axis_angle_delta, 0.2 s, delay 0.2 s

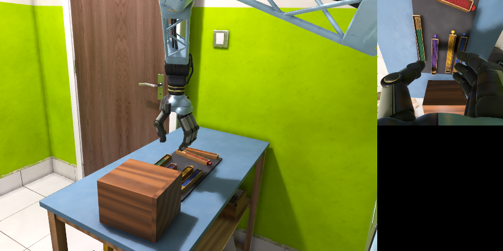R 788 -247 935, 0 0 -100, -98 -20 0, 72, tips 0 -49 176, 30 46 178, 0 46 178, -30 46 178. Camera 193 476 1315, 56 -76 -32, -79 -61 5

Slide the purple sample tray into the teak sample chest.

position: 0.0 0.0 -3.7; gripper: 7.1; thumb: 0.0 0.0 0.0; index: 0.0 0.1 0.0; middle: 0.0 0.1 0.0; ring: 0.0 0.1 0.0
